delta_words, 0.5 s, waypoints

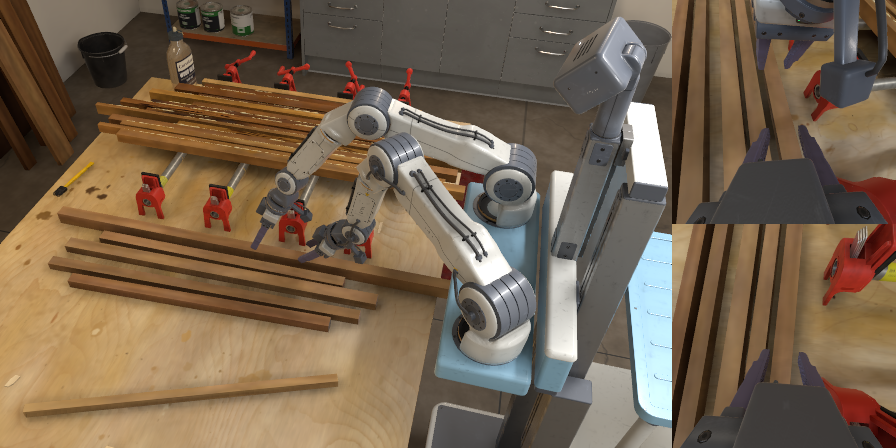R -209 1226 1244, -42 91 6, 25 5 97, 41. L -76 1223 1194, -53 75 40, 39 -20 90, 41. Camera 1297, 0 69 73, 100 0 0

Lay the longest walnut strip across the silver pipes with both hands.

R left 8 down 34 away 1 ccw 1 L down 33 away 13 tipleft 1
